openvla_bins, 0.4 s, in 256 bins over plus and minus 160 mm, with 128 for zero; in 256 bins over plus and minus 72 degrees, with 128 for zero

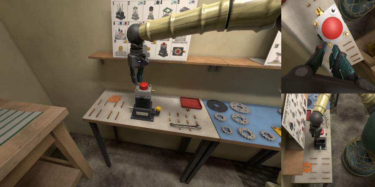R -21 -77 614, -1 82 57, -88 27 -39, 19. Camera 508, 0 -82 -57

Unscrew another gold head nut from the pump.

139 127 129 127 183 166 44
